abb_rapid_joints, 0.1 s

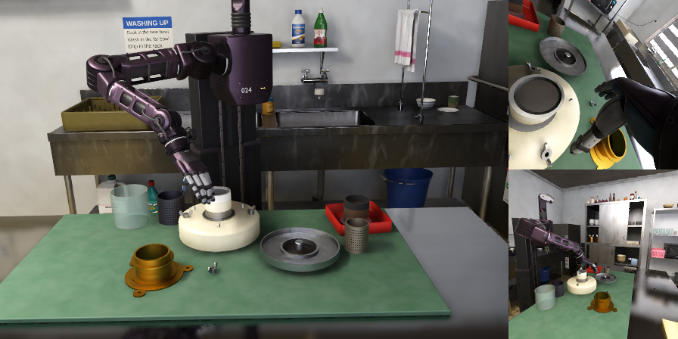R joints 41 90 -67 116 60 -32 27, 408 -348 162, 0 0 -100, 97 23 0, 81, tips 13 -15 101, 18 93 102, 3 94 103, -11 94 99, -24 92 82. Torso joints 751. Base. Camera 1441 -785 601, -82 48 -32, 51 86 -2
MoveAbsJ [41.3,90.0,-67.4,116.4,60.4,-32.2,27.5], vmax, fine, tool0;
g_MoveTo 80.6;
Set_thumb [12.8,-14.7,101.3];
Set_index [17.8,93.2,102.3];
Set_middle [3.4,93.9,103.3];
Set_ring [-10.9,94.2,99.4];
Set_little [-24.1,92.5,82.2];
Set_torso [750.8];
Set_base [0.0,0.0,0.0];

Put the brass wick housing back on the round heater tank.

MoveAbsJ [41.1,87.9,-66.8,105.7,68.4,-29.8,18.9], vmax, fine, tool0;
Set_thumb [12.8,-14.6,101.3];
Set_index [17.8,93.4,102.2];
Set_middle [3.4,94.0,103.3];
Set_ring [-10.8,94.3,99.4];
Set_little [-24.1,92.1,83.1];
Set_base [0.0,-0.1,0.0];
